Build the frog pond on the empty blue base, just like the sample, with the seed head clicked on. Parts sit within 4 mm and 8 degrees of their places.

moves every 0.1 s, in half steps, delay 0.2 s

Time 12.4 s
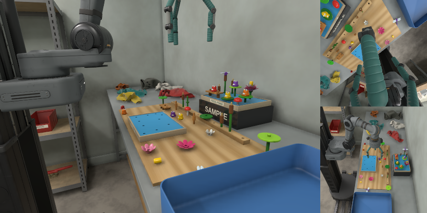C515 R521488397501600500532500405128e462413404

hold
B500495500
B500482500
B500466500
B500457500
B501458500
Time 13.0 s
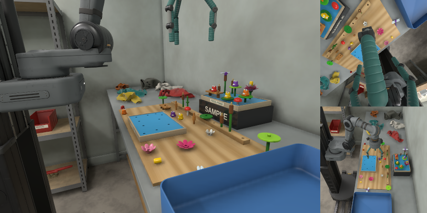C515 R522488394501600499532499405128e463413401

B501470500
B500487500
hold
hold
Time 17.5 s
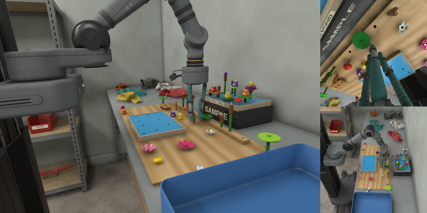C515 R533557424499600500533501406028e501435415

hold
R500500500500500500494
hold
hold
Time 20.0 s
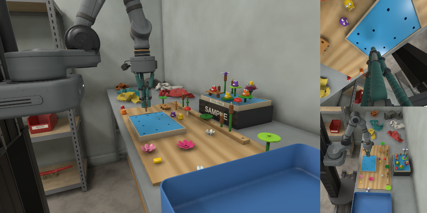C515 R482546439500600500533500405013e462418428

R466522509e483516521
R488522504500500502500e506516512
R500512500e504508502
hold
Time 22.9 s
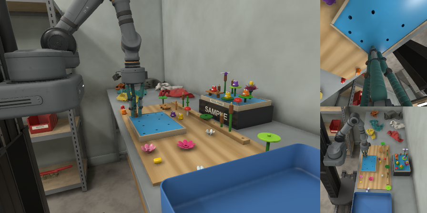C515 R472556442499600500533500406021e455427435

hold
hold
hold
hold
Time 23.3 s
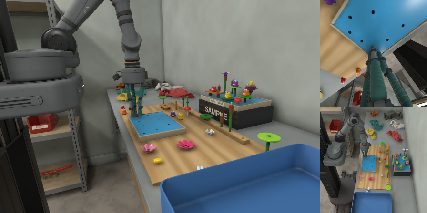C515 R472556442499600500533500406021e455427435

hold
R500484500
R502468502e462478488
R512456508500502498500
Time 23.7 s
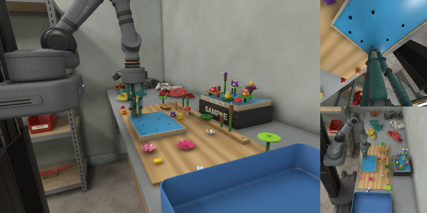C515 R472556442499600500533500406021e455427435

R523452517500504498507
R551468536500506498500
R576486555500510500500
R585496564498512502500
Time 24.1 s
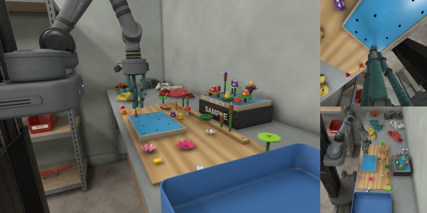C515 R475547445500600500531500405025e448422434

R587498566500512500500
R587498566502510498500
R587496566502510498500
R589498568502512498500
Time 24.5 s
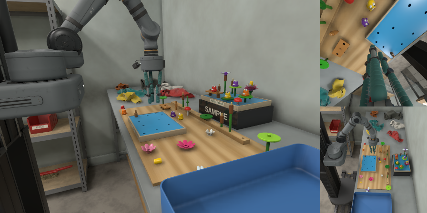C515 R494545458500600499523499403028e457427440

R587500566502512498500
R578502559502510498500
R564504549502508498500
R541514532
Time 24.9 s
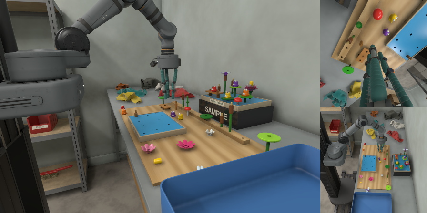C515 R512545472499600499515499401028e470436447

R519524515502502498500
R506516504
R502506500
hold
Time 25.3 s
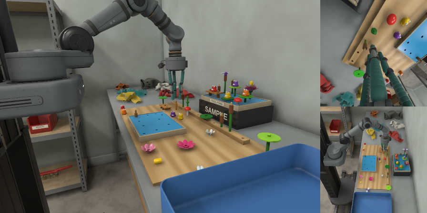C515 R520548478500600499511499401028e477444451

hold
R500510500
R500520502
R500528502
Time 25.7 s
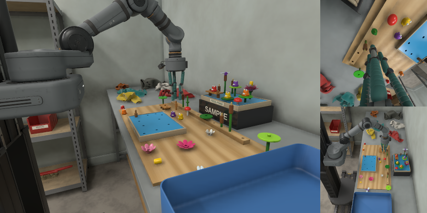C515 R520549478500600500512500401028e477444451

R500532500
R500530500
R500522500
R500512500
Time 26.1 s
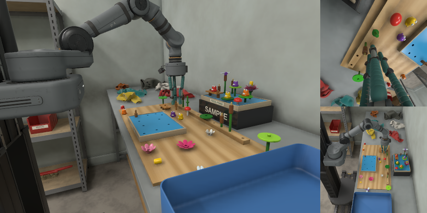C515 R520555478500600499512499401028e479447452

hold
hold
R500500500500500500482
hold
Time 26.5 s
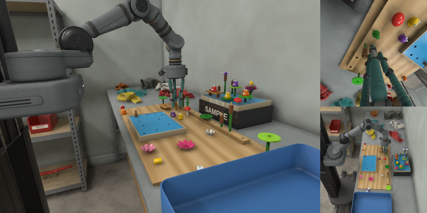C515 R520557478500600500512500401028e479449453

hold
hold
hold
R500500500500500500495
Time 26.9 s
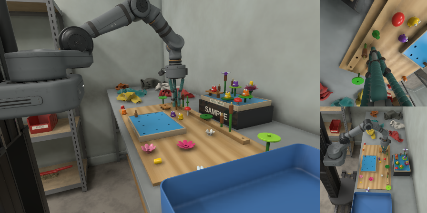C515 R520557478500600499511499401014e480449453

hold
hold
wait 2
R496486498
R490470492502500500500
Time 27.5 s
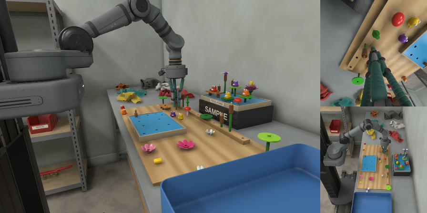C515 R520557478500600500511499401013e480449453

R475462471
R458464448e459452470
R443464432498498502500
R433464425498498502500
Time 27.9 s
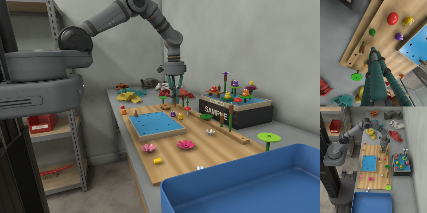C515 R517552475501600501512501401013e476443450

R429474419498498502500
R429484415
R427494415498498502500
R427502415
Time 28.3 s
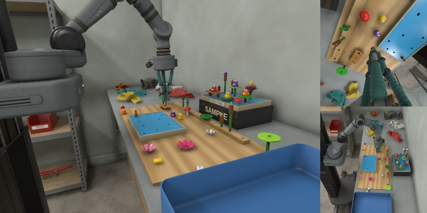C515 R504545460501600502513501401013e464431441

R427508415
R429510417498498502500
R435514425
R446516440e481500473
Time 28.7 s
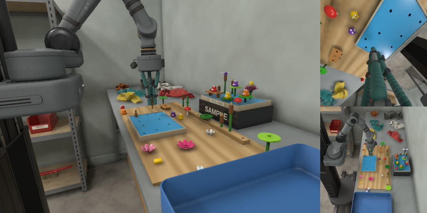C515 R488545441501600502514501401013e455423431

R468522463496500502500e489514488
R485526481494498502500e504518500
R496518494e508512504
R502508500498500500500e500506504
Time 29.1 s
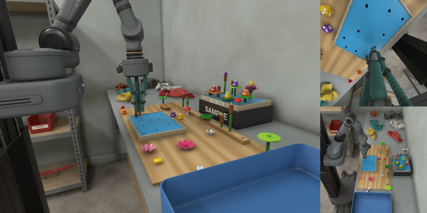C515 R477548428501600501515501401013e450422425

hold
hold
R500500500
R500502498
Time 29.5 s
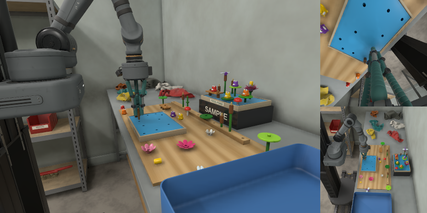C515 R477551428500600499515499401013e451424425

R500504498
R500506498
R500508500
R500508500
